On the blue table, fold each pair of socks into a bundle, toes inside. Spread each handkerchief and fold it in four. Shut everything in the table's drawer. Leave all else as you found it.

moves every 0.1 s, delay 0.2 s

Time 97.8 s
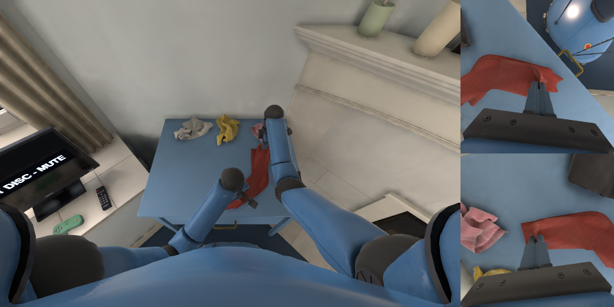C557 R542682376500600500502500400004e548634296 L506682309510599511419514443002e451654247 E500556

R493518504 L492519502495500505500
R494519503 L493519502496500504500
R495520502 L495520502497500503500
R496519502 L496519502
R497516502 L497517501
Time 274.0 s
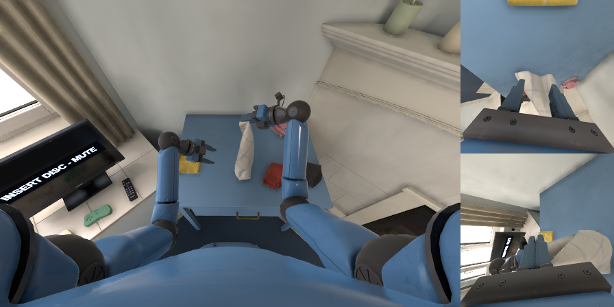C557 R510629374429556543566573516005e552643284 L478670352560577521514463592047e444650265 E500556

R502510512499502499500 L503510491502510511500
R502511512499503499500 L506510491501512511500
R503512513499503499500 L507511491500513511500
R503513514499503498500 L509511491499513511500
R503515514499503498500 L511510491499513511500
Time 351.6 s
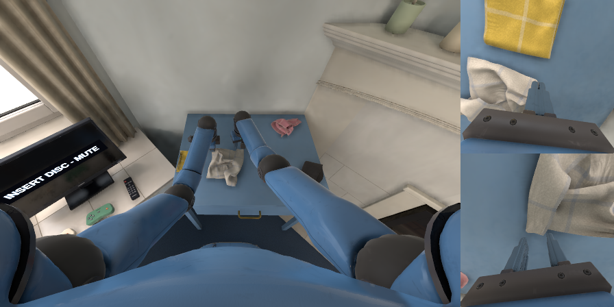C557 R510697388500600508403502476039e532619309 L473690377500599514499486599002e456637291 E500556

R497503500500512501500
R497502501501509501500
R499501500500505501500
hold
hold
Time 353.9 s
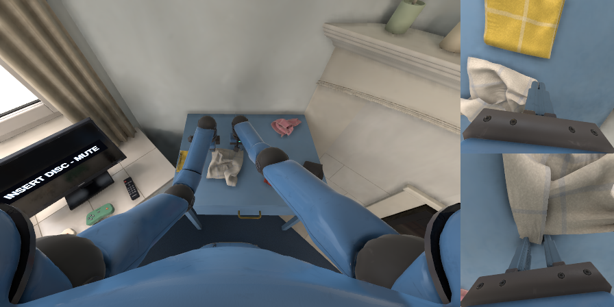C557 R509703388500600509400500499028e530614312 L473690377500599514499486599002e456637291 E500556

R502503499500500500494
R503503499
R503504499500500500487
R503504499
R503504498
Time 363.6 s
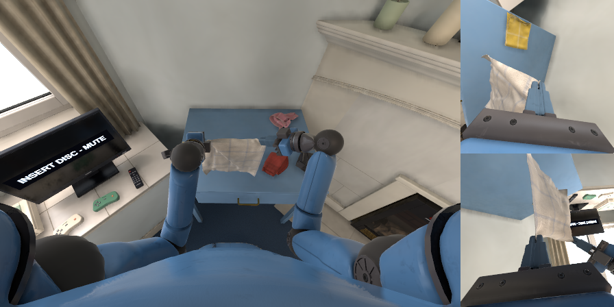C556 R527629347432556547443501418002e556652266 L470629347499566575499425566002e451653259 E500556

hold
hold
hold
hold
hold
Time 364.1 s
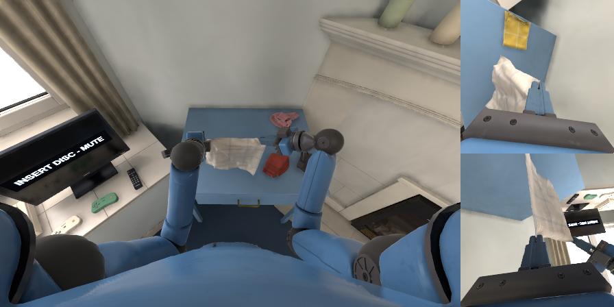C557 R527629346432556547444500417002e557651263 L470630346500567574499426567002e451652257 E500556

hold
hold
hold
hold
hold
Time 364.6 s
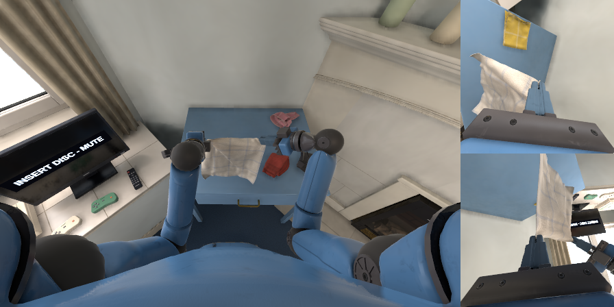C557 R527630346432556546444499417002e557651262 L470630346499567574499426567002e451652255 E500556

hold
hold
hold
hold
hold
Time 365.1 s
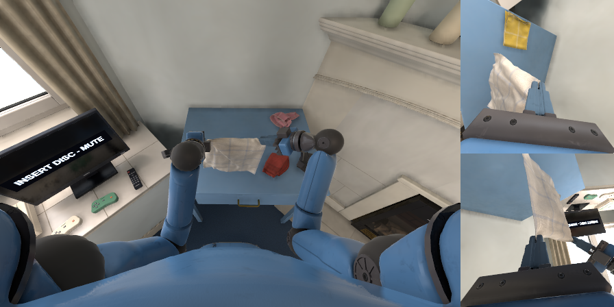C557 R527630346432556546444500417002e557651262 L470630346499567574499426567002e451652255 E500556

hold
hold
hold
R500506492499502500500 L500506492497500500500
R499513484497503500500 L499512483494500500500
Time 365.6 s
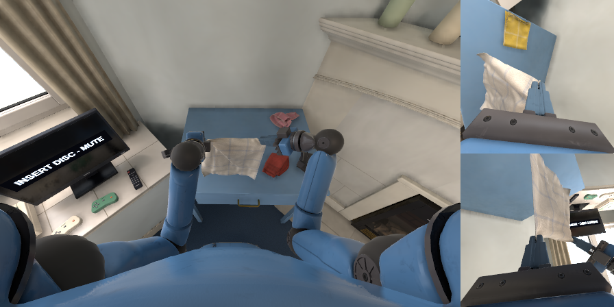C557 R527629346432556546444500417002e557651262 L470630346499567574499426567002e451652255 E500556

R498517481495504500500 L499515479493500500500
R499518481494505500500 L499517480492500500500
R500520484493506499500 L500520483491500500500
R500520489493506499500 L500520488491500500500
R500519498493506499500 L500519498491500500500
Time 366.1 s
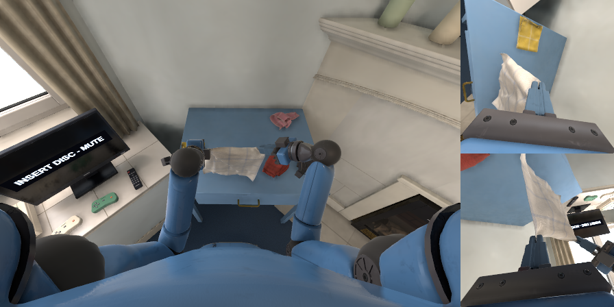C557 R527636339435559547438494421002e555653252 L470636338499574567499433574002e450653251 E500556

R501518508492507499500 L500518507491500500500
R501518515491507499500 L500518515491500500500
R500517520492507500500 L500518520492500500500
R500516521493506500500 L500516521493500500500
R500516520494506499500 L500516519494500500500
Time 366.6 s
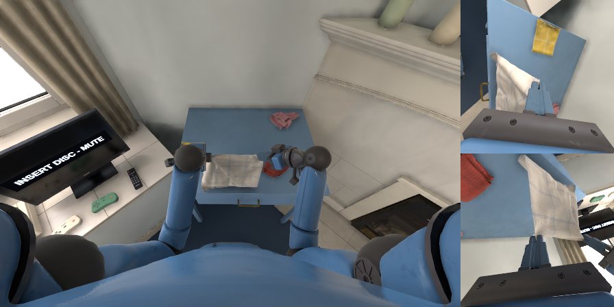C557 R527647339442567545429484431002e553654249 L470647339499584554499446584002e450653253 E500556

R500516518494506499500 L500516518494500500500
R500516517494506499500 L500516517495500500500
R500516517494506500500 L500515516495500500500
R500516517494505500500 L500516516495500500500
R500516517494505499500 L500516517496500500500
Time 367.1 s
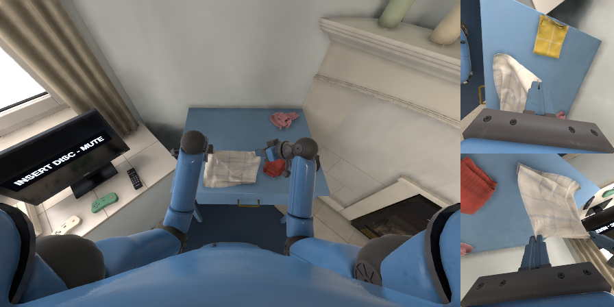C557 R527656350447574542422477442002e553653256 L470656349500590543499457590002e452651263 E500556

R500515517495505499500 L500516517496500500500
R500516517495505500500 L500516517496500500500
R500516517495505500500 L500515517496500500500
R501516517495505499500 L500516516496500500500
R500515517495505499500 L500516516496500499500
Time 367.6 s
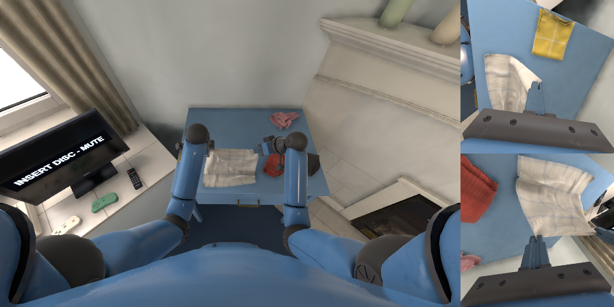C557 R527665360451578539417472453002e553651264 L470666359499594535499465594002e453648270 E500556

R500516516494505500500 L500516516496500499500
R500516516494505500500 L500516517497500500500
R500516517495505499500 L500516516497500500500
R500516517495505499500 L500516516497500500500
R500516516495505500500 L500516516497500500500
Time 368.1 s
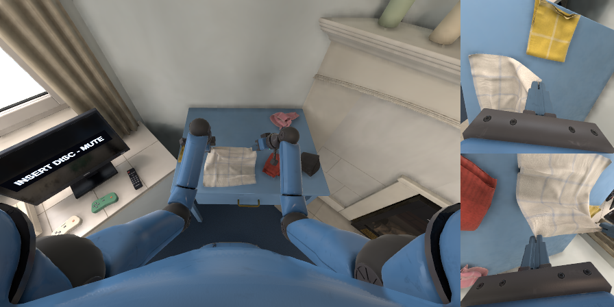C557 R527674369455583534413468464002e553648272 L470675368500596527499473596002e453645278 E500556

R500516517495505500500 L500517516497500500500
R500517517494505499500 L500517516497500500500
R501516516494505499500 L500516516497500500500
R501516516495505500500 L500516517498500500500
R500517517495505500500 L499517517498500500500
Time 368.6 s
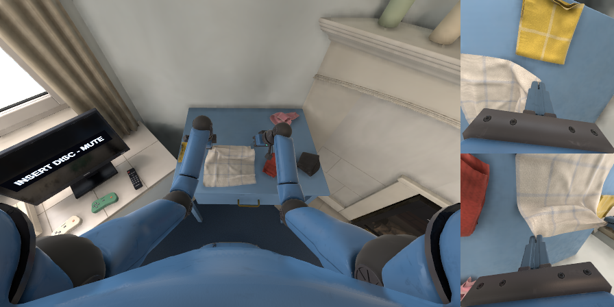C557 R527684379459587529409466475002e552644282 L470684377500598521499479598002e454640287 E500556

R500518519495505499500 L499518518
R500519520495505499500 L500519519499500500500
R500519519495505499500 L500519519499500500500
R500517518495504500500 L500518517499500500500
R500514515496504500500 L501515514499500500500
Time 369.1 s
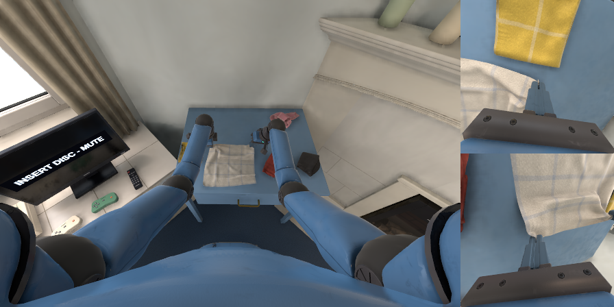C557 R527694389463590524407465487002e551635295 L470695387500599517499483599002e455631298 E500556

R501511511497503499500 L501511511499500500500
R500507505 L500505506
R500501501500501500500
hold
hold
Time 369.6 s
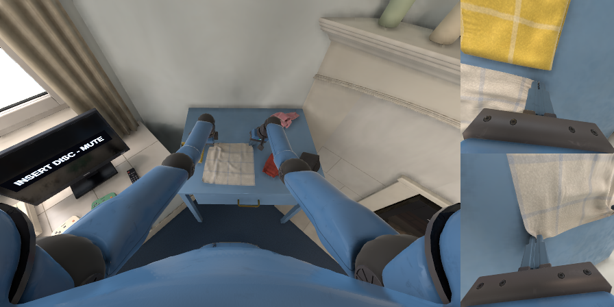C557 R527701396465591520406465495002e550623308 L470702394500599515499485599002e457618310 E500556

L500500499
hold
L500500499
L500500499
L500500499
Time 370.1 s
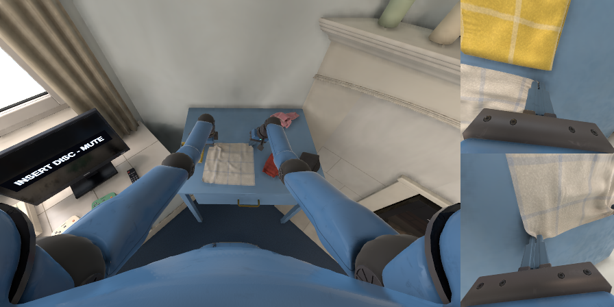C557 R527701396465591520407465496002e550624308 L470702394500599515499485599002e457619310 E500556

hold
hold
hold
R500500498 L500500498
R500500496 L500499495 B503500500
R500500493 L500499493 B506500500
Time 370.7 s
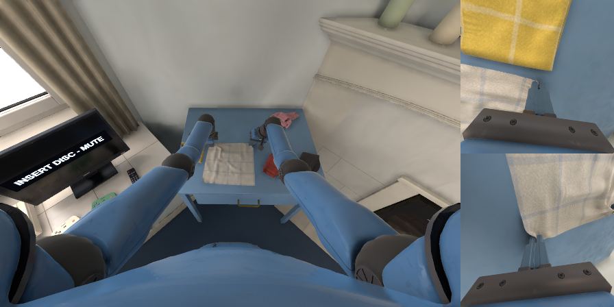C557 R527701396465591520407465496002e550624308 L470702394500599515499485599002e457619310 E500556

R499500491 L500500491 B509500500
R499501490 L500501490 B511499500
R500501488 L499501488 B513499501
R500500486 L500501486 B514499501
R500500485 L500500485 B515500500
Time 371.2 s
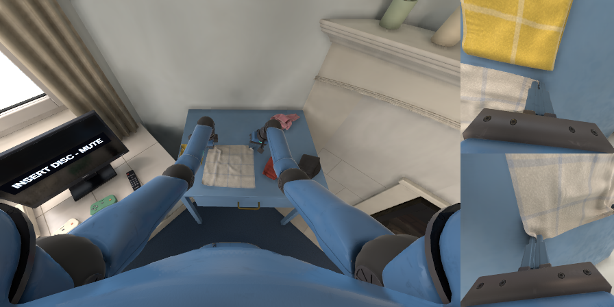C557 R527701391465591520407465496002e550629301 L470702389500599515499485599002e456626303 E500556

R499500485 L499500485 B515500500
R499500485 L499500485 B514500500
R499500486 L500500486 B513499501
R500500487 L500499487 B513499501
R500499488 L500499488 B512500500
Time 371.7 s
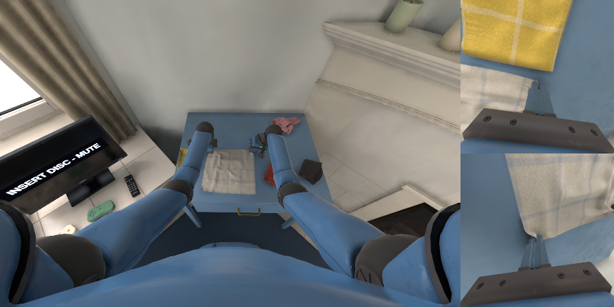C557 R526702383465591520407465496002e550637292 L470702381500599515499485599002e455634294 E500556

R500499491 L500500491 B510500500
R500500493 L499500493 B507500500
R500500495 L499500495 B504500500
L500499497
hold
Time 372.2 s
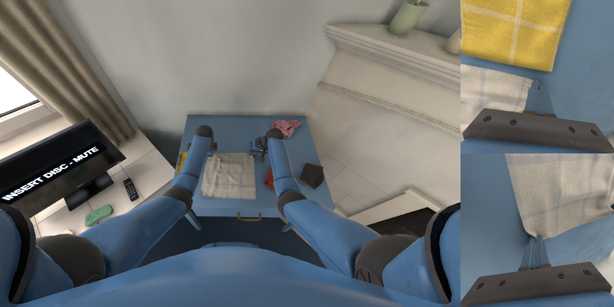C557 R526701378465591520407465496002e550641286 L469702375500599515499485599002e454639288 E500556

hold
L500500500
hold
hold
hold
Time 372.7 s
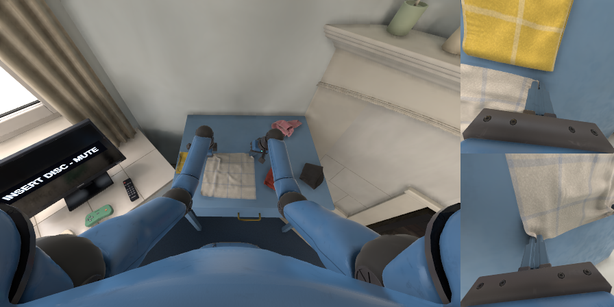C557 R526701378465591520407465496002e550641286 L469702376500599515499485599002e454639288 E500556

hold
R502500501497500497500 L499500502497500500500
R505500502493500494500 L498500504494500500500
R506500503491499492500 L498500507493500500500
R507501503491499491510 L498501507493500500510
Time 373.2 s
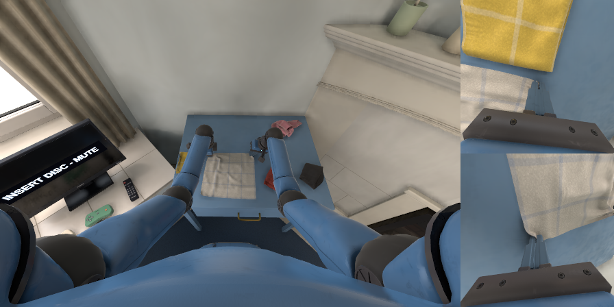C557 R527702378467593517406467496002e550641288 L469702377500599513499487599002e454638290 E500556

R507500502494500492506 L498500507494500500507
R508500501496500493511 L498499507497500500514
R509500500498500493500 L498498508499500500500
R508499500498500494508 L500499509499500500512
R507499501498500495500 L500499509499500500500
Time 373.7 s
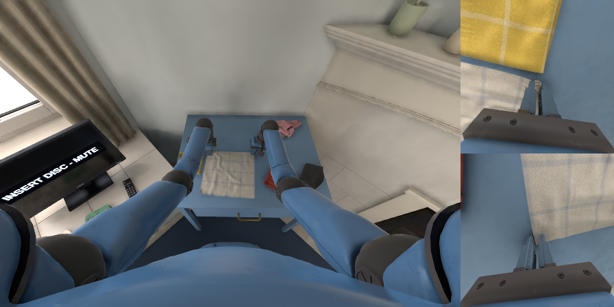C557 R531702379481598506402481499012e548634296 L468703380500600503500497600012e455630300 E500556

R507500501499500495521 L500500508499500500509
R506501500499500495500 L501500507499500500500
R505499500499500496504 L501499506499500500504
R503498500499496496500
R501498499499492497500 L500498501
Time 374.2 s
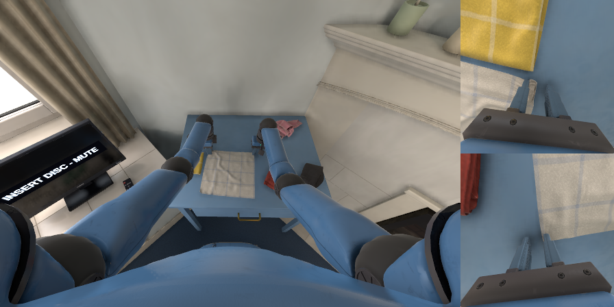C557 R535702379490599503400490499031e547632299 L468702384500600501500499600038e456622308 E500556

R500497499500488497500 L501496500
R499495499500485497500 L501494500
R499493499500483498500 L501493500
R499491500500483498503 L500492500
R499490500500483498500 L500491499
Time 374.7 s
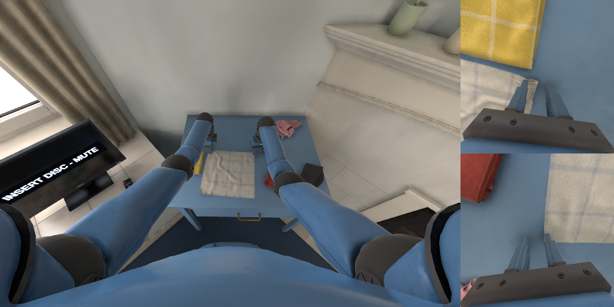C557 R535700379496600501402496479031e546631300 L469701385500600500500500600038e456620309 E500556

R498489500500484498505 L500490499
R498490500500486498500 L501490500
R498491500500487499500 L501491500
R499493500500489499500 L500492499
R499495500500492499500 L500494499
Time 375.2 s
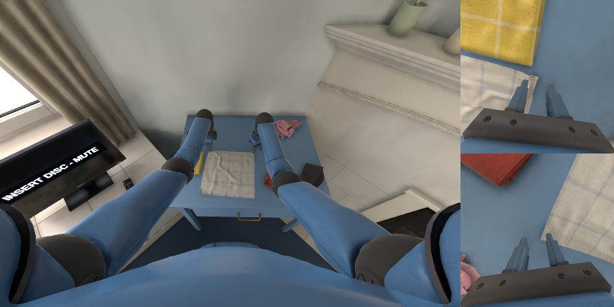C557 R534695379499600500413499451036e545631300 L469696385500600500500500600038e456622308 E500556

R499496500500496499500 L500497500
hold
hold
hold
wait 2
L500499500
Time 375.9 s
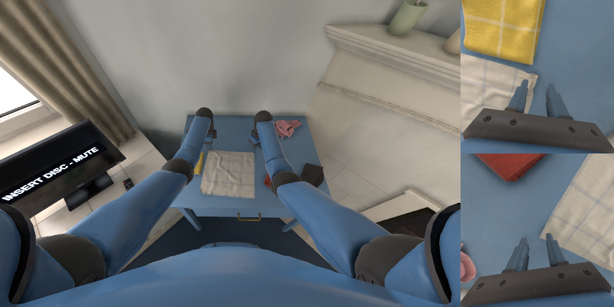C557 R534693380500600500418500443036e544631300 L469694385500600500500500600038e456623307 E500556

hold
L500499500
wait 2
R499500499500497500500
R499501499500495500500 L500500499
R498501500500495500500
R497500500500495500500 L500501498
R497500500500495500500 L501501498500501500500
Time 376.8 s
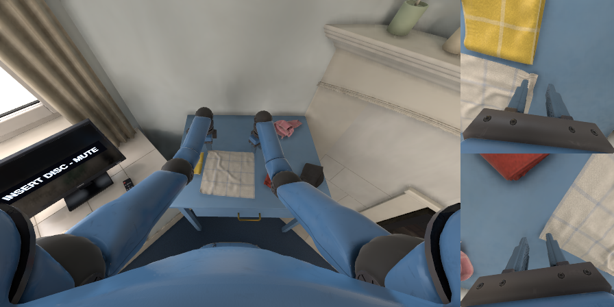C557 R534693379500600500421500439036e544631300 L469693385500600500500500600038e456623307 E500556

R498501500500495500500 L501500498
R497500500500494500500 L500500498
R497500499500494500500 L500500498
R497501499500494500500 L500500498500501500500
R497501499500494500500 L501500498
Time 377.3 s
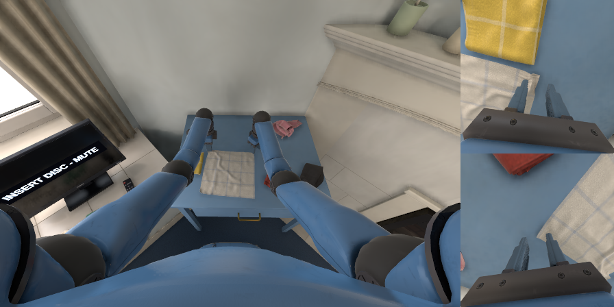C557 R532694380500600500428500431036e543630300 L469694384500600500500500600038e456624306 E500556

R496500500500493500500 L501501498
R496501500500492500500 L500501498
R496501500500491500500 L500501497500501500500
R496501500500491500500 L500501497
R497501500500491500500 L501501498
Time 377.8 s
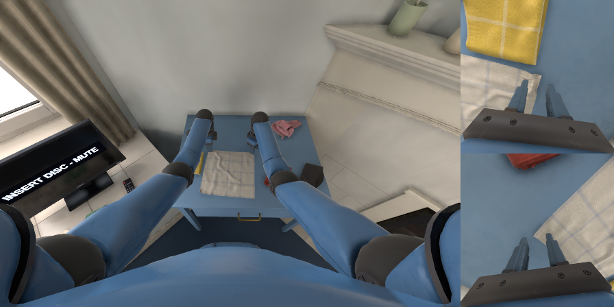C557 R530694379500600500438500422036e543630301 L469694383500600500502500600038e456625305 E500556

R497501499500490500500 L501501498
R497501499500489500500 L501501498500501500500
R497502500500488500500 L500501498
R498502500500487500500 L500501498500501500500
R498502500500486500500 L500502499500501500500
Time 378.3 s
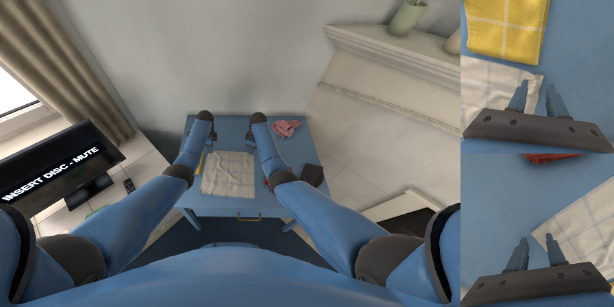C557 R528695379500600500454500411036e542630301 L470695382500600500503500600038e456626304 E500556

R498502499500485500500 L500502499500502500500
R499502500500484500500 L500502499
R499503500499483500500 L500502499500501500500
R499503500500483500500 L500503499500501500500
R500506499500489500500 L500507500
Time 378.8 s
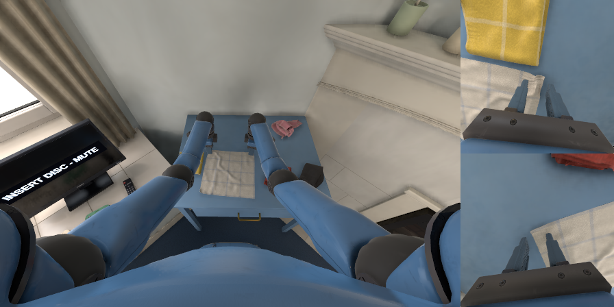C557 R527697379500600500481500402036e541629301 L469696382500600500505500600038e456626303 E500556

R500510499 L500510500
R500511500 L500511500
R500511500 L500510500
L500506499
R500501500
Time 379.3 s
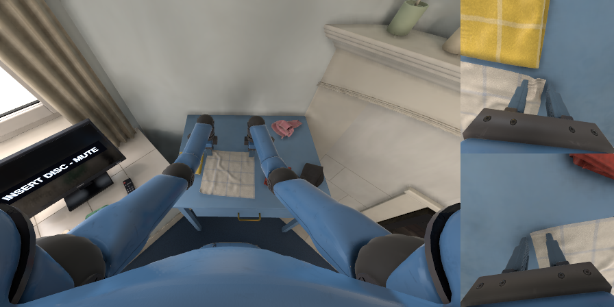C557 R527701379500600499494499400036e541628302 L469701381500600500506500600038e456625304 E500556

hold
hold
R500500500 L500500500
R500502500 L500501500
R500503499500500500495 L500501500500500500494
R500503497 L500500498
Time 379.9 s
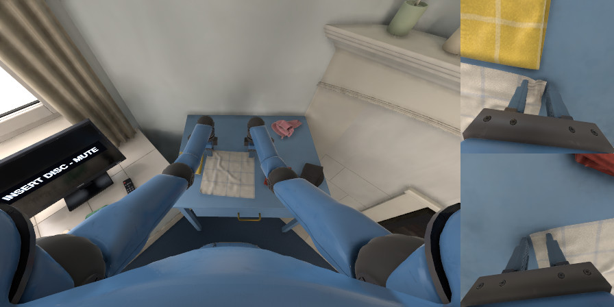C557 R527703379500600499494499400036e541628303 L469702381500600500506500600038e456625305 E500556

R500502496500500500489 L500500496500500500488
R500501496 L500500496
R500501495500500500483 L500499496500500500494
R500501496 L500500496
R499502496500500500494 L500501496500500500494
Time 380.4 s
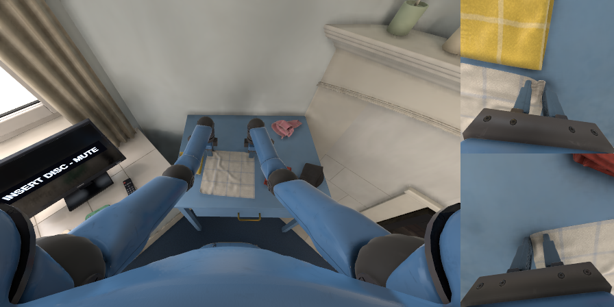C557 R527704378500600499494499400019e541629302 L469703380500600500506500600020e456626304 E500556

R499503496 L500500497
R500503496500500500494 L500500497500500500487
R500503495500500500494 L500500496
R500503496
R500504497 L500501499
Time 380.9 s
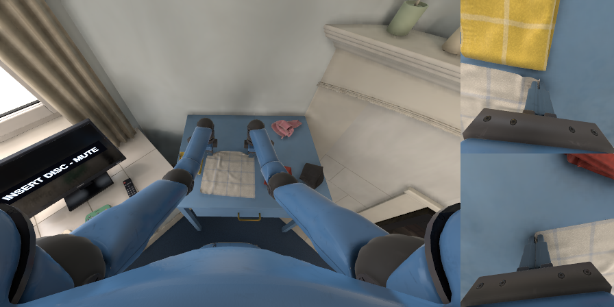C557 R527704376500600500494500400005e541631299 L469703378500600500506500600002e456629301 E500556

L500502500
L500503500
R500503498
L500504500
hold
hold
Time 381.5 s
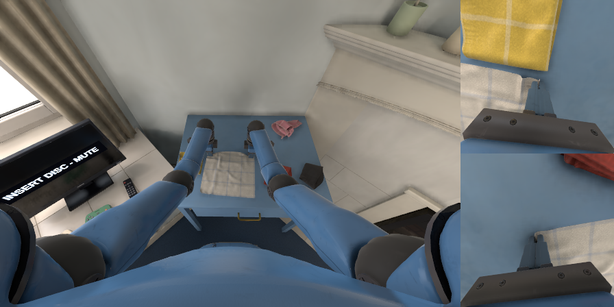C557 R527704376500600500494500400005e541632299 L469703378500600500506500600002e455630301 E500556

R500494497501500500500 L499495497501500500500
R500485493502500500500 L499487494502501500500
R499478491504500501495 L499480491503501500500
R499476489505501500500 L499477489504500500500
R499477487506501500500 L499477487506500500500
R499479486507500499500 L498479487508500499500
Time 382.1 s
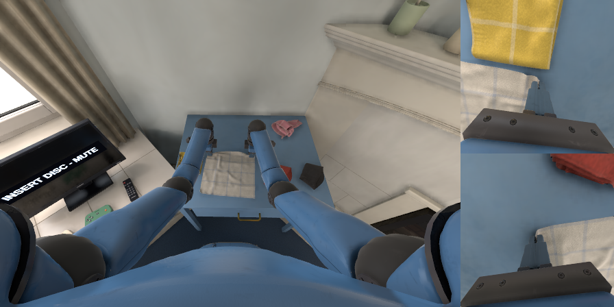C557 R527698372500600503494503400003e542637292 L469698375500600503507497600002e455634294 E500556

R499481484508500499500 L498481485508500499500
R499482483508500499500 L498483484508500500500
R499485482508500500500 L498485483508500500500
R499488481508500500500 L499488481508500499500
R499491480509500499500 L499491480509500499500
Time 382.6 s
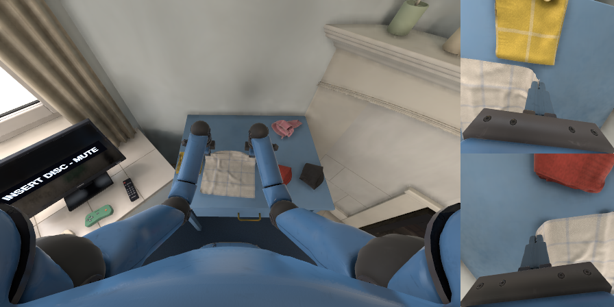C557 R526687365501598517493517402002e543645278 L468687367501599517507483598002e453644280 E500556

R499493479509500499500 L498493480509500499500
R499495477510500499500 L498494480510500499500
R499496477510500499500 L498496479510500500500
R499497478510500499500 L498497478510500500500
R499499478509500500500 L498499479509500499500
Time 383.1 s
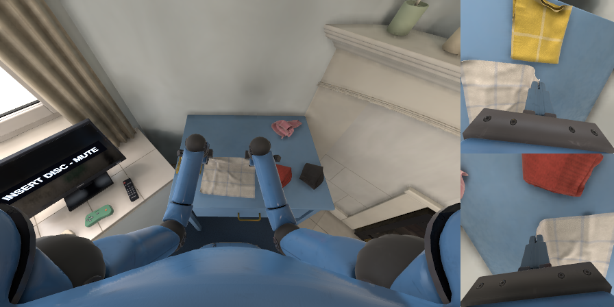C557 R526682354502594534494534406002e546651261 L468682357502594534506466594002e450651263 E500556

R499502478508500500500 L498502479509500499500
R499506479508500499500 L498506479508500500500
R498509479508500499500 L499509480508500500500
R499511479508500499500 L499511481508500499500
R499512480508500500500 L498513481508500499500
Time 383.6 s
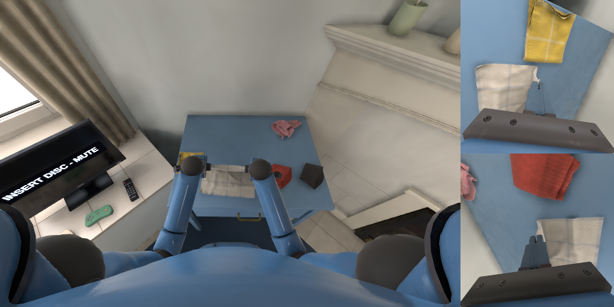C557 R525682341503587549494550413002e552654241 L466682345503587549506451587002e445654242 E500556

R499514481508499500500 L498514481508500499500
R499516481508499500500 L498515482508500499500
R499517482507500499500 L499517483507500500500
R499519483507500499500 L499520484507500500500
R499521484507500500500 L498520485507500499500
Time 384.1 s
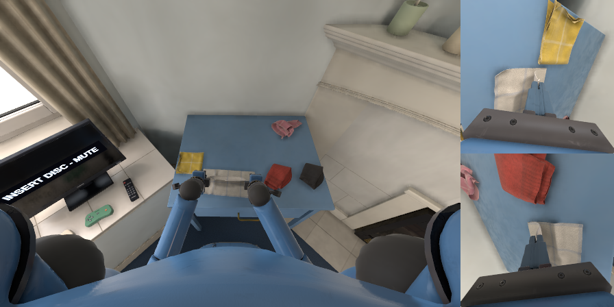C557 R525689331503578562495562422002e561652224 L466689335504578562505438578002e439652223 E500556

R499519486506500500500 L499518486506500499500
R500515489505500500500 L499515489505500500500
R500508494503500500500 L499509494503500500500
hold
L500500500
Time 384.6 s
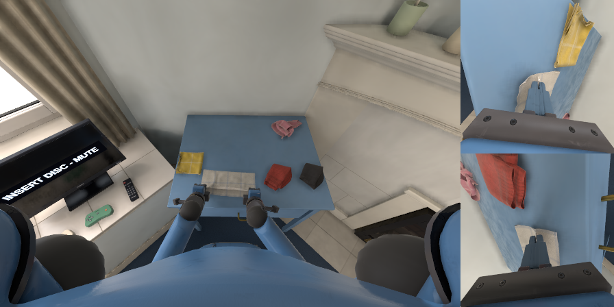C557 R524699323504570571495571430002e569650217 L465699327504571571505429570002e434649212 E500556

hold
hold
R500500500500500500510 L500500500500500500510
R500500499500500500508 L500500500500500500507
hold
R500500500501501499512 L500500499501500500511
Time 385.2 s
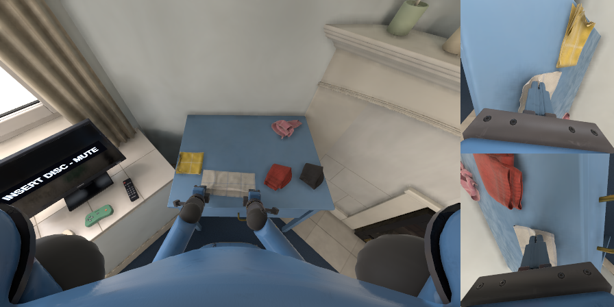C557 R524700322504570571495571430002e570649217 L465700327504570571505429570002e433649211 E500556

R500500500
R500500498500500500506 L500500498500500499507
R500499496 L500499496
R499499494 L500499494
R499499489 L499498489
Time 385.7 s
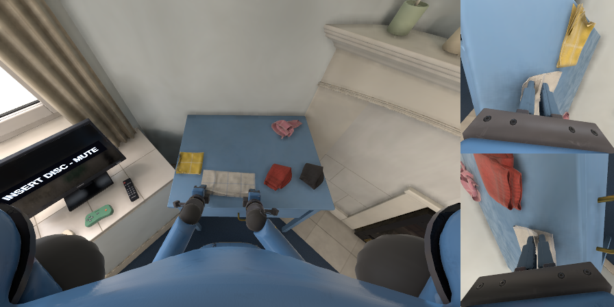C557 R524700321505570572495572431016e570649217 L465700326505570572504428569015e433649210 E500556

R499497484 L499497485500500500503
R499496485499500500500 L499496485499500501500
R499495490497500500504 L499494489497500501500
R500491493494500500500 L499490493495500500500
R499486495492500501503 L500487495493500500504
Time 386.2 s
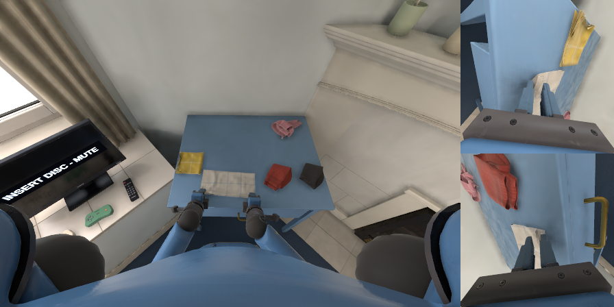C557 R524698315505570571496571430020e575648216 L465698320504570571505429570018e430647206 E500556

R499483496492500501500 L500483496492500500500
R500481496493500500500 L500481497493500501503
R500483497495500500500 L500483497494500501500
R500487498496500500500 L500487498495500500500
R500492499 L500493499
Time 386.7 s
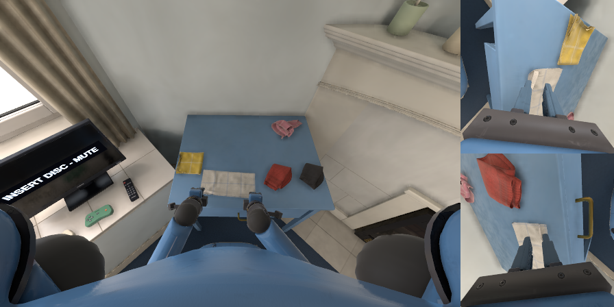C557 R524690312504579561495561421023e573648215 L465690317504579562505438579025e431647207 E500556

R500497500499500500503
hold
hold
hold
hold
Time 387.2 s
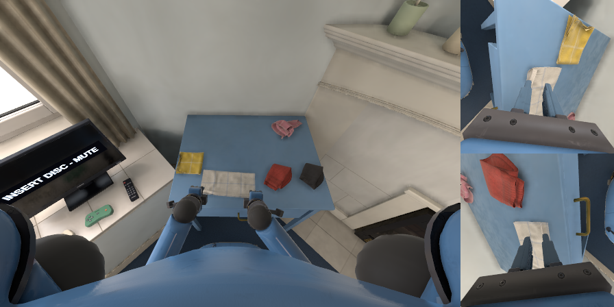C557 R524687312504581559495559419023e572649216 L465687316504581559505441581025e432648208 E500556

hold
R504499503499502501500 L503499501498497499500
R509498506498503502500 L506499502496495497503
R512498508497504503500 L508499504495494496500
R513498509497505503503 L508499504494492495500
R514496511497505503500 L509499504493491494500
